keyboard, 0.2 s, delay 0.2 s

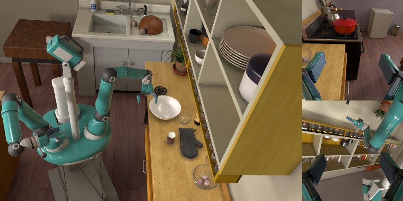R -354 1166 932, 81 8 58, -56 38 74, 96. L 96 1191 1233, 3 15 -99, -100 0 -3, 96. Camera 1585, 7 69 72, 100 -10 0

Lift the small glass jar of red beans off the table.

L> d5 f9 w1 k2 q2 l1
